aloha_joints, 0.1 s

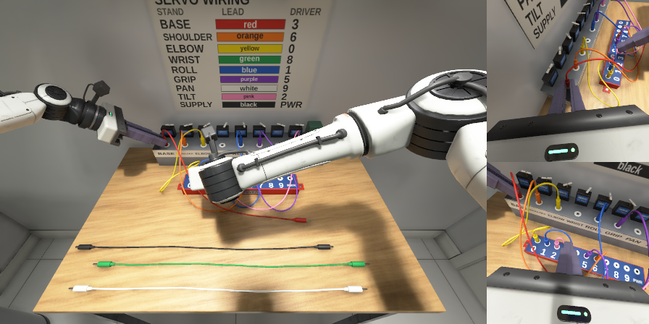R joints 93 4 -112 100 42 -71 103, 535 66 872, 70 13 -71, 18 -98 0, 0. L joints 89 50 -105 63 141 -51 -70, 641 258 898, 34 -63 -70, -88 -47 0, 11. Torso joints 334. Base. Head 0 46. Camera 150 0 1305, 70 0 -72, 0 -100 0
[1.559, 0.865, -1.839, 1.100, 2.456, -0.894, -1.221, 0.08, 1.631, 0.069, -1.962, 1.739, 0.726, -1.235, 1.796, 0.00, 0.334, 0.000, 0.000, 0.000, 0.001, 0.798]

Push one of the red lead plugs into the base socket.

[1.560, 0.864, -1.844, 1.105, 2.448, -0.888, -1.216, 0.20, 1.631, 0.069, -1.962, 1.737, 0.726, -1.233, 1.794, 0.15, 0.334, 0.000, 0.000, 0.000, 0.001, 0.797]
